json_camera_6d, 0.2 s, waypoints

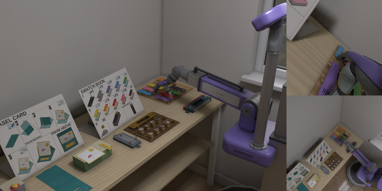R 130 3 2453, 2 90 43, -79 -25 55, 93, tips 15 -25 115, 21 117 111, 4 119 114, -13 119 110, -29 115 88. Base. Camera 1135, 0 -90 -45
{"arm": {"position": [0.130, 0.003, 2.453], "rotation": [-0.607, 0.354, -0.712, -0.795, -0.251, 0.553], "gripper": 0.093, "thumb": [0.015, -0.025, 0.115], "index": [0.021, 0.117, 0.111], "middle": [0.004, 0.119, 0.114], "ring": [-0.013, 0.119, 0.110], "little": [-0.029, 0.115, 0.088]}, "base": [0.000, 0.000, 0.000]}

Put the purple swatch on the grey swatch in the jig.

{"arm": {"position": [0.129, 0.011, 2.458], "rotation": [-0.607, 0.354, -0.712, -0.795, -0.251, 0.553], "gripper": 0.093, "thumb": [0.015, -0.025, 0.115], "index": [0.021, 0.117, 0.110], "middle": [0.004, 0.119, 0.114], "ring": [-0.013, 0.119, 0.110], "little": [-0.029, 0.114, 0.089]}, "base": [0.000, 0.000, 0.000]}
